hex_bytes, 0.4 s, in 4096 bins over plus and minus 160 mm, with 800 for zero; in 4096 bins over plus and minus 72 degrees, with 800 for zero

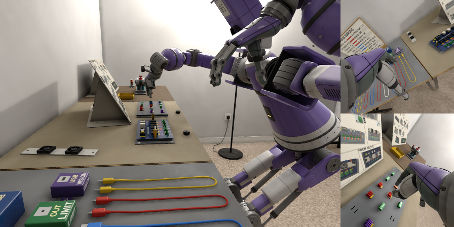R -113 223 1216, -3 100 9, -38 -9 92, 8, tips 15 30 125, 16 62 126, 6 43 74, -10 40 66. L 161 58 520, 0 100 0, 99 0 11, 96, tips 15 12 123, 21 -106 124, 4 -106 125, -13 -107 122. Base. Camera 317, 0 26 96, 100 -1 0

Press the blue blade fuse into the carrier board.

6C6B1388E7EE7E89C2EC3800800800800800800800800800800800800800800800800800800000800800800800800800800800800800800800800800800
